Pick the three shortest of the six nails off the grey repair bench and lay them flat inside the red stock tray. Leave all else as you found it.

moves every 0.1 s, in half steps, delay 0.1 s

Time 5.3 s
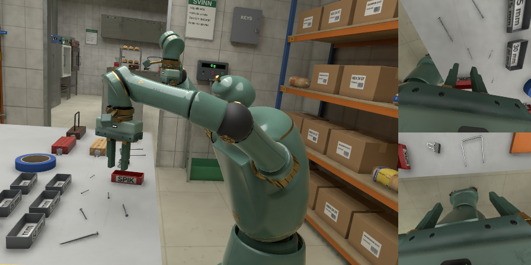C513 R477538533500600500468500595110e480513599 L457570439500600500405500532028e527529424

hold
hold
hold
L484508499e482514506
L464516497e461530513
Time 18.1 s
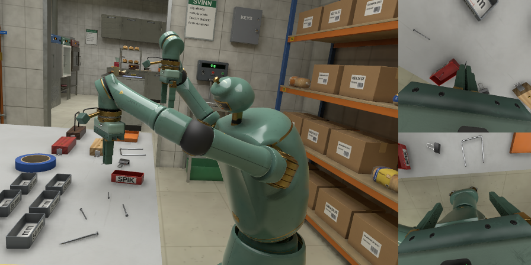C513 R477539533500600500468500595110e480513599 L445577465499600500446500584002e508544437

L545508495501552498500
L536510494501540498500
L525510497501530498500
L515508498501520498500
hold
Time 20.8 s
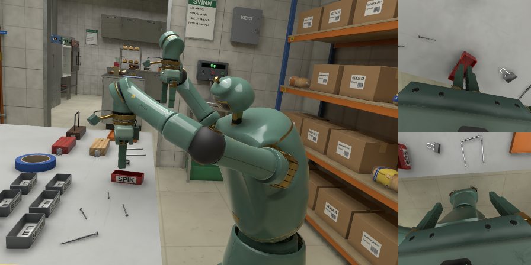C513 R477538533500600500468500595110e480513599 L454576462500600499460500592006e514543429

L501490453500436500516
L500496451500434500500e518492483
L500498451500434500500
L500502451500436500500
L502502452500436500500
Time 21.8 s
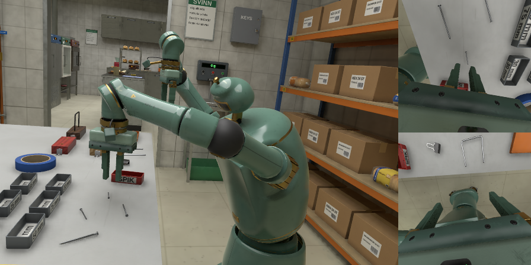C513 R477539533500600500468500595110e480513598 L454580437499600500400499497022e523538421

L501526479500456500500
L501520487500470500500
L501518491500482500500
L500510496
L501502498500498500500
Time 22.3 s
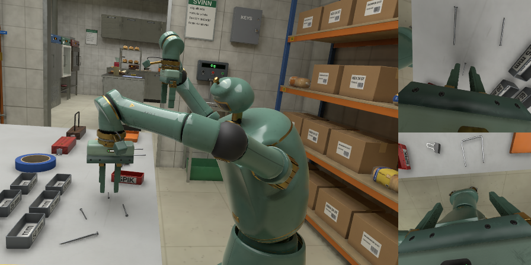C513 R477539533500600500468500595110e480513598 L454585434499600500404500472022e524539419

L502498501
hold
hold
hold
L502500501500500500493
L500504500500498500500
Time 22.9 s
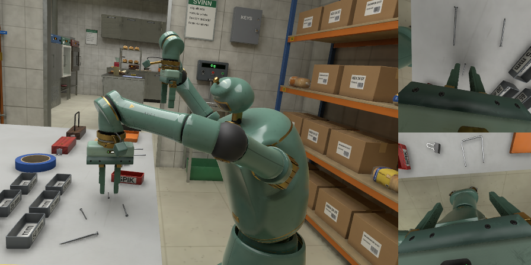C513 R477539533500600500468500595110e480513598 L454585434499600500404500472015e524539419

L499508502498494499500
L499508502498494499500
L499508502
L502508501500498500500
L503508499
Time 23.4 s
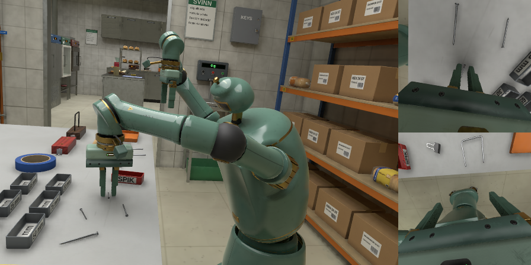C513 R477539533500600500468500595110e480513598 L453588434500600500405500469015e523540420

L504506498
L502504497
L502504497
L502506497
L502498501
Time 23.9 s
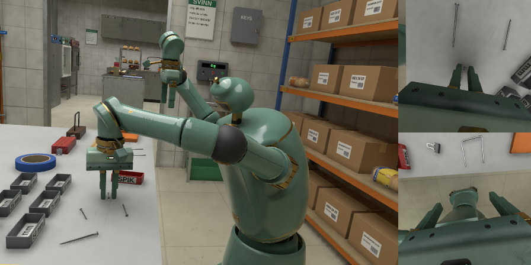C513 R477538533500600500468500595110e480513599 L454589433500600500405500469015e524541419

hold
hold
hold
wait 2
L500498500500500500485
hold
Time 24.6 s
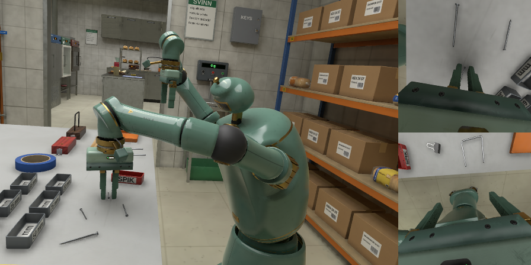C513 R477539533500600500468500595110e480513598 L454589433500600500405500468015e524541419

hold
hold
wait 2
L503484502500506500500
L502468504500516500500
L502456508499536502500
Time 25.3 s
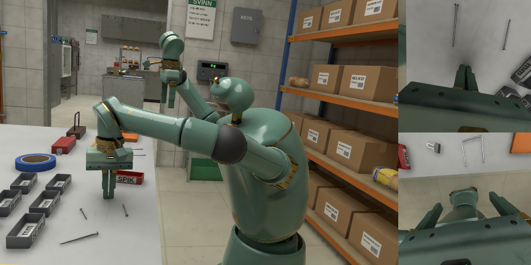C513 R477539533500600500468500595110e480513598 L454587433500600500404500471003e524540420

L505454515499554502500
L507462526500562500500
L508470536500564500500
L507482545500564500500
L510492549500564500500
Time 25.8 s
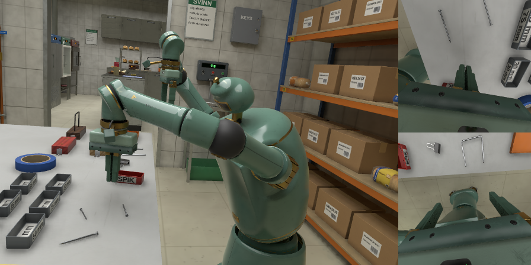C513 R477539533500600500468500595110e480513598 L455577440500600499402500522003e522538422

L510498551500564500500
L511500550502564501500
L510500551502564501500
L510502551500564500500
L509504550500564500500
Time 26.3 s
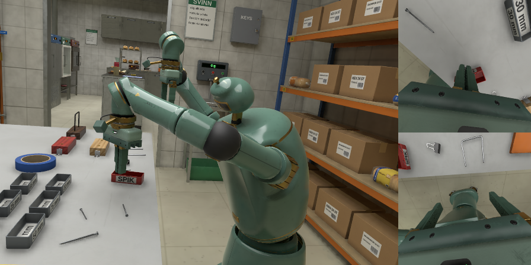C513 R477539533500600500468500595110e480513598 L457577453499600500431500572003e519541423

L510506549500562500500
L509508539500552500500e480522509
L508510533500542500500
L505510522501530498500
L504506512500520500500
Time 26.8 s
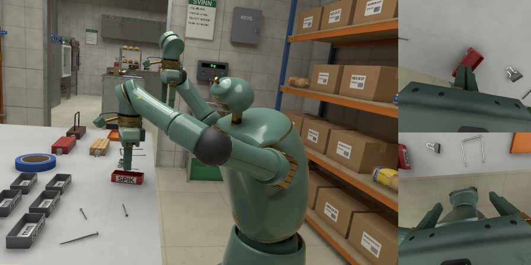C513 R477539533500600500468500595110e480513598 L458579464500600500472500596003e515545425

L501502506
hold
hold
hold
L502510501501500498500
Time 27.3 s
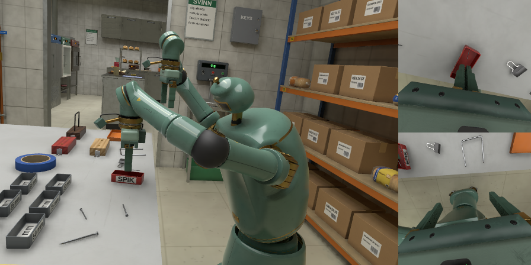C513 R477539533500600500468500595110e480513598 L458580465500600500478500598003e515546425

L500522500
L500528500
L500528500502500501500
L502522501
L502512501
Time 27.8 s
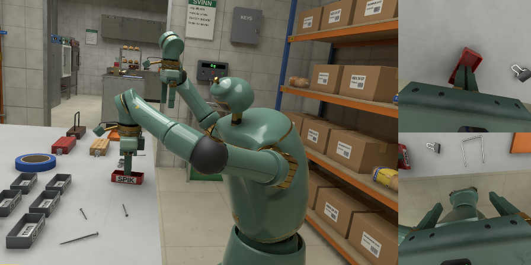C513 R477539533500600500468500595110e480513599 L458587465500600501479499598003e514551424

L502504501
L503500499500500500510
L501500498500500500505
hold
hold
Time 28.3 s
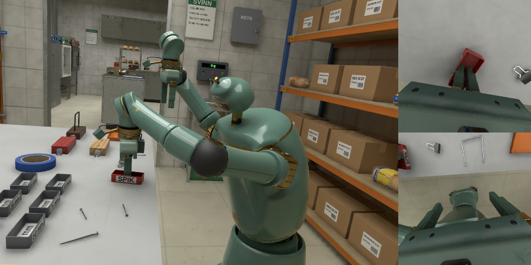C513 R477539533500600500468500595110e480513598 L458588465500600501478499598007e514551423

L502498501
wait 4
L502472501
L506444501
L525432501
L545440500
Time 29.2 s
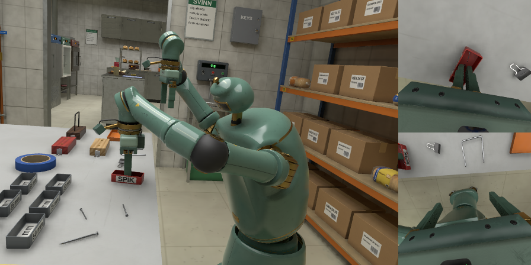C513 R477539533500600500468500595110e480513598 L459581465500600501478499598007e516545424

L557458500e534470479
L557476500500500500540e532486475
L548490499498500499540
L536494499498500499540
L519496500501500498537
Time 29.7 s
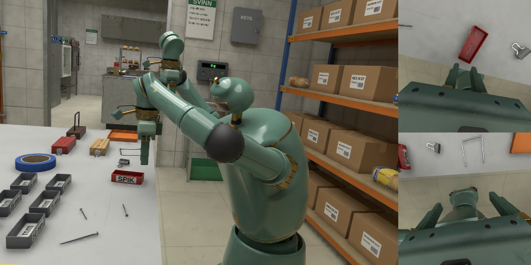C513 R477538533500600500468500595110e480513598 L472573465500600500478500598052e524540419

L506498501501500498500
L502500501
hold
hold
hold
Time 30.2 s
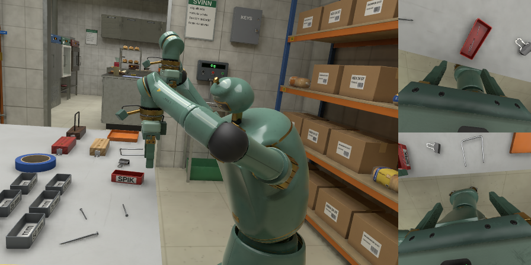C513 R477539533500600500468500595110e480513598 L473573465500600500478500598080e524539419

L514498497
L530498493
L549498486
L560496483499500502500
L559496485
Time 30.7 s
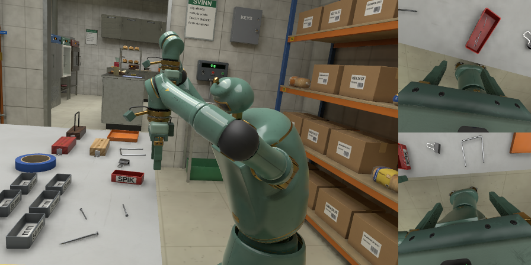C513 R477539533500600500468500595110e480513598 L482573462500600500478500598080e534535415

L550498489e575434500
L536500492e567432514
L523498493499500502500e552448516
L512500496e525476509
Le510490504
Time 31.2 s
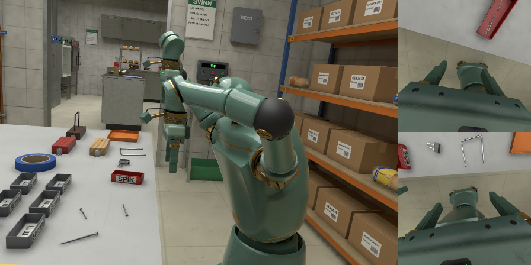C513 R477539533500600500468500595110e480513598 L490573460499600500479500598080e548522416

hold
hold
L502498501
hold
hold
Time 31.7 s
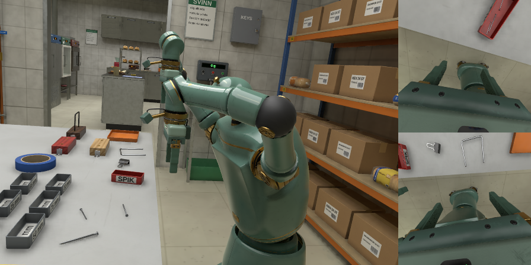C513 R477539533500600500468500595110e480513599 L491573460499600500479500598080e548522416

hold
hold
hold
hold
